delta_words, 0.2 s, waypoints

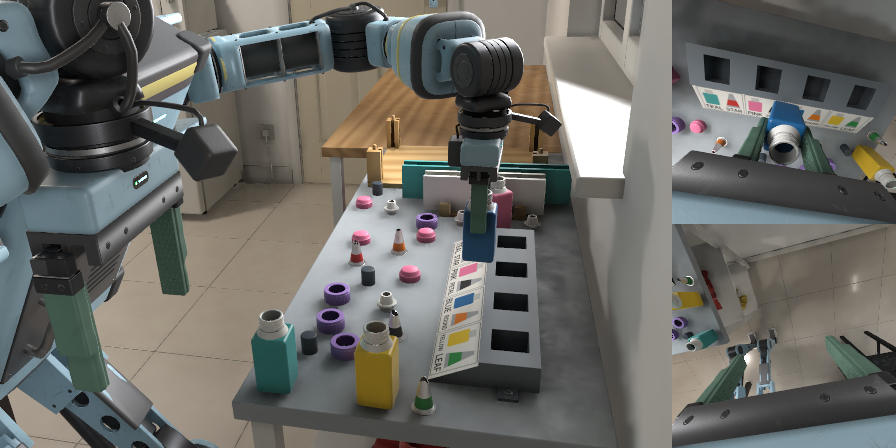R -155 244 398, 0 100 0, -23 0 -97, 110. L 182 379 850, 0 100 -1, -28 -1 -96, 43. Base. Camera 515, -2 41 91, 100 5 0

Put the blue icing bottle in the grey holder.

R right 0 tipaway 0 L right 23 down 10 near 46 ccw 1 close 6
